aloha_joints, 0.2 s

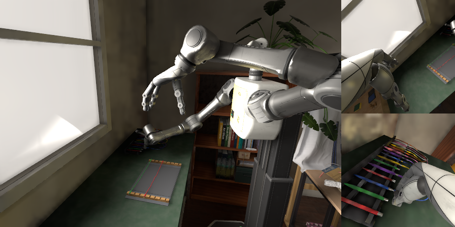R joints 33 26 -40 72 5 -101 138, 670 -365 23, 25 -5 -97, -19 -98 0, 0, tips 19 44 123, 19 58 124, 7 48 69, -11 46 62. L joints 55 112 -26 130 109 -65 27, 481 382 548, 0 0 -100, -94 34 0, 104, tips 9 10 133, 25 -112 135, 6 -113 135, -11 -113 131. Torso joints 829. Base. Camera 451 1007 718, 2 -96 -29, -100 -3 2
[0.965, 1.953, -0.458, 2.276, 1.897, -1.128, 0.469, 1.00, 0.009, 0.010, 0.133, 0.025, -0.112, 0.135, 0.006, -0.113, 0.135, -0.011, -0.113, 0.131, 0.568, 0.453, -0.692, 1.260, 0.083, -1.769, 2.407, 0.00, 0.019, 0.044, 0.123, 0.019, 0.058, 0.124, 0.007, 0.048, 0.069, -0.011, 0.046, 0.062, 0.829, 0.000, 0.000, 0.000]

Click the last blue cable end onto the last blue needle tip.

[0.965, 1.944, -0.457, 2.273, 1.891, -1.135, 0.472, 1.00, 0.009, 0.010, 0.133, 0.025, -0.112, 0.135, 0.006, -0.113, 0.135, -0.011, -0.113, 0.131, 0.587, 0.445, -0.695, 1.221, 0.087, -1.747, 2.403, 0.00, 0.023, 0.075, 0.104, 0.026, 0.030, 0.103, 0.007, 0.049, 0.069, -0.011, 0.046, 0.060, 0.829, 0.000, 0.000, 0.000]
